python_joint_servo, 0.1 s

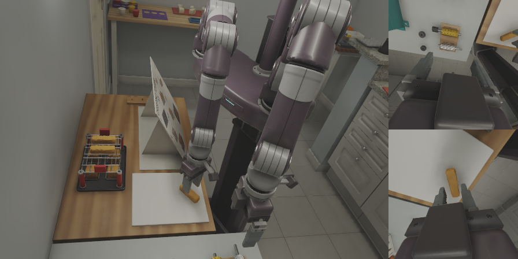R joints -54 61 21 83 -1 16 133, 299 141 63, 0 -1 -100, -98 -20 0, 38. L joints 37 21 35 99 0 26 -60, 344 404 226, -1 0 -100, -40 -92 1, 94. Torso joints 899. Base. Camera 753 642 822, -51 -61 -61, -83 54 15
right.servo_j([-0.946, 1.061, 0.367, 1.442, -0.011, 0.279, 2.329])
right.gripper.move(0.038)
left.servo_j([0.646, 0.370, 0.607, 1.722, -0.006, 0.448, -1.055])
left.gripper.move(0.094)
torso.move(0.899)
base.move(0.000, 0.000, 0.000)

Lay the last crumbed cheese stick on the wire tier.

right.servo_j([-0.945, 1.112, 0.368, 1.403, 0.001, 0.264, 2.308])
